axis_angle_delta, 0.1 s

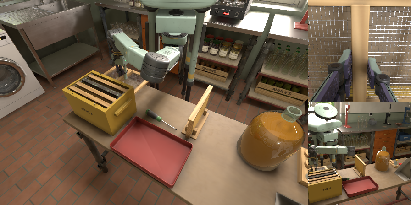R 290 -297 112, 0 1 -100, 43 90 0, 21. Base. Camera 1078 -5 686, -70 -9 -71, -12 99 -1

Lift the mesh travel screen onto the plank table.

position: 0.0 0.0 -4.6; rotation: -0.90 -0.16 -0.41 0.4; gripper: 1.2
base: 0.0 0.0 0.0
